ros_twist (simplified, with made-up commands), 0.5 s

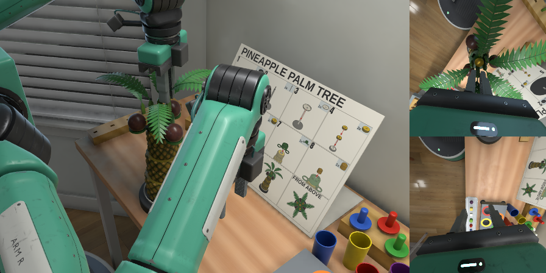R 327 -522 242, 0 0 -100, 98 18 0, 51. L 382 -274 310, 0 -1 -100, 90 43 0, 10. Camera -1 -835 727, 52 60 -61, 76 -65 0

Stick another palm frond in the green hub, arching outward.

right_twist: {linear: {x: 0.000, y: 0.000, z: 0.000}, angular: {x: 0.00, y: 0.00, z: 0.00}}
right_gripper: {position: 0.051}
left_twist: {linear: {x: 0.000, y: -0.001, z: -0.025}, angular: {x: -0.02, y: -0.01, z: 0.02}}
left_gripper: {position: 0.000}
